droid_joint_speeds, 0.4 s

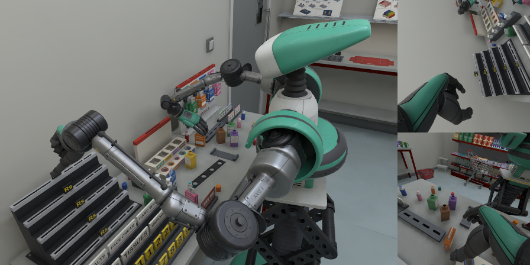R joints 96 29 -121 61 -71 111 40, 463 -317 945, -5 -43 -90, -100 7 2, 84, tips 15 -3 125, 21 96 126, 3 96 125, -12 97 122, -28 97 106. L joints 66 78 -29 90 99 -70 -74, 536 452 1250, 64 27 -72, -38 92 1, 24, tips 15 -20 124, 15 -74 126, 6 -43 74, -10 -40 66, -22 -39 59. Torso joints 314. Base. Camera 12 887 1675, 30 -81 -51, -94 -33 -3

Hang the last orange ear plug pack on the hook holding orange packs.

[-0.16, 0.01, -0.05, -0.13, -0.11, -0.17, -0.14, 0.35, 0.000, 0.029, 0.000, 0.000, -0.027, 0.000, 0.000, -0.032, 0.000, 0.000, -0.032, 0.000, 0.000, -0.025, 0.009, 0.00, 0.00, 0.00, 0.00, 0.00, 0.00, 0.00, 0.75, 0.000, 0.000, 0.000, 0.000, 0.000, 0.000, 0.000, 0.000, 0.000, 0.000, 0.000, 0.000, 0.000, 0.000, 0.000, 0.000, 0.000, 0.000, 0.000]
